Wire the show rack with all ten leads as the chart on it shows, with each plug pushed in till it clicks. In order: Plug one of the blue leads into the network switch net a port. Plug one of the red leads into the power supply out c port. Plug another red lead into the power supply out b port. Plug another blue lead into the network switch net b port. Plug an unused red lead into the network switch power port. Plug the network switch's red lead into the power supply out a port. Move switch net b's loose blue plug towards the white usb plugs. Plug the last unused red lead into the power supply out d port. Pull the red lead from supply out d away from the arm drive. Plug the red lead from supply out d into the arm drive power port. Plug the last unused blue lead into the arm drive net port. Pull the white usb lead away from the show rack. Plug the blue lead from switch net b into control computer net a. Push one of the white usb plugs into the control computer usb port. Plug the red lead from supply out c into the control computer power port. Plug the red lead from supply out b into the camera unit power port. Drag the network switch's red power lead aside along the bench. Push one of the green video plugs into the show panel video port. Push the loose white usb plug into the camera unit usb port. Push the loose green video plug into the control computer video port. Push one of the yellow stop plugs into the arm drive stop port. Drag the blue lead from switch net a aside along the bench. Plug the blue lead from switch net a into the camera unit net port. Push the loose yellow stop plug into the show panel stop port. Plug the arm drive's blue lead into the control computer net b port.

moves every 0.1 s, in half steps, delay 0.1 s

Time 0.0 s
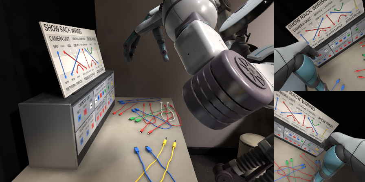C515 R526489541500600500401500515119t521486652i530630654m506630655e647449605 L509517436500600500599500485119t521514652i530370654m506370654e539523334

hold
Li499500500m500502500
Li497500500m500524498
Li494500500m500554482
Li493500499m502567454
Lm503549448
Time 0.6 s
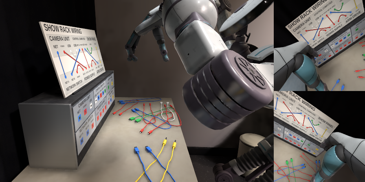C515 R526489541500600500401500515119t521486652i530630654m506630655e647449605 L509517436500600500599500485103t521514652i526371653m505410645e539523334

Lm502522462
hold
Lm500502492
Lm500500494
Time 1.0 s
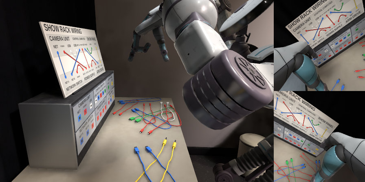C515 R526489541500600500401500515119t521486652i530630654m506630655e647449605 L509517436500600500599500485083t521514652i522375654m508446598e539523334

Ri499500500m500498500
Ri497500500m500476498
Ri494500500m501446482
Ri493500499m502433454
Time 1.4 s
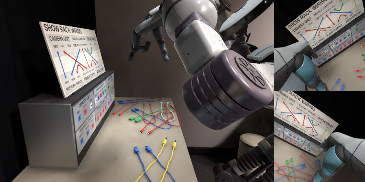C515 R526489541500600500401500515116t521486652i528629654m506616654e647449605 L509517436500600500599500485083t521514652i522375654m508445593e539523334

Rm502451448
Rm502478462
hold
Rm501498492
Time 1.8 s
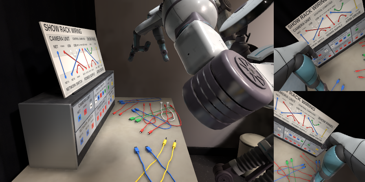C515 R526489541500600500401500515084t521486652i522626654m508555600e647449605 L509517436500600500599500485083t521514652i522375654m508445593e539523334

Rm500500494
R500494500 L500494500
R503480500e502486501 L503480500e493494509
R503464500e503470502 L503464500e490486513
